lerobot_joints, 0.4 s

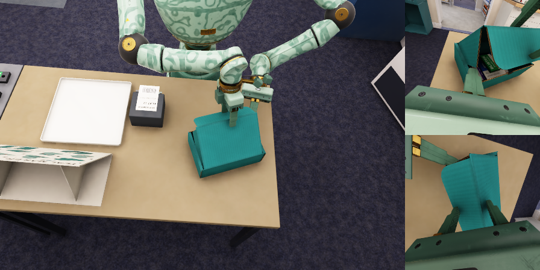R joints 67 11 -74 88 83 -111 10, 503 -3 926, 27 3 -96, 96 10 27, 62. L joints 72 35 -123 107 -9 -69 135, 484 100 849, 83 -35 -43, -39 -92 -1, 0. Torso joints 363. Base. Camera 971 -241 1745, -44 15 -88, 20 98 6
{"right_j1.pos": 66.9, "right_j2.pos": 10.9, "right_j3.pos": -74.0, "right_j4.pos": 88.3, "right_j5.pos": 83.1, "right_j6.pos": -110.9, "right_j7.pos": 10.1, "right_grip.pos": 56, "left_j1.pos": 71.5, "left_j2.pos": 35.0, "left_j3.pos": -123.2, "left_j4.pos": 107.2, "left_j5.pos": -9.4, "left_j6.pos": -68.9, "left_j7.pos": 134.8, "left_grip.pos": 0, "t1.pos": 362.7, "forward.pos": 0.0, "left.pos": 0.0, "turn_left.pos": 0.0}

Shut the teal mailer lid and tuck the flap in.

{"right_j1.pos": 64.3, "right_j2.pos": 8.6, "right_j3.pos": -73.5, "right_j4.pos": 81.0, "right_j5.pos": 75.3, "right_j6.pos": -103.9, "right_j7.pos": 2.9, "right_grip.pos": 56, "left_j1.pos": 71.6, "left_j2.pos": 34.5, "left_j3.pos": -123.8, "left_j4.pos": 106.1, "left_j5.pos": -8.1, "left_j6.pos": -67.3, "left_j7.pos": 134.4, "left_grip.pos": 0, "t1.pos": 361.8, "forward.pos": 0.0, "left.pos": 0.0, "turn_left.pos": 0.0}
